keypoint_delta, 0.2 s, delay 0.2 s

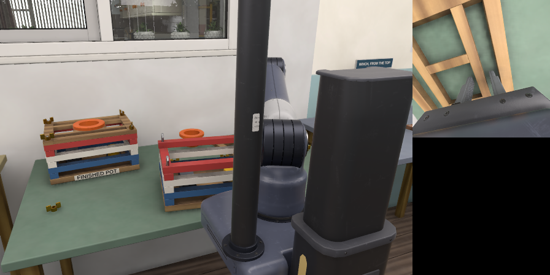R 237 535 1359, 0 100 0, 51 0 -86, 38. Base. Camera 549, 0 34 94, 100 0 0

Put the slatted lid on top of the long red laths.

R500500500519500468480500532 B500500500
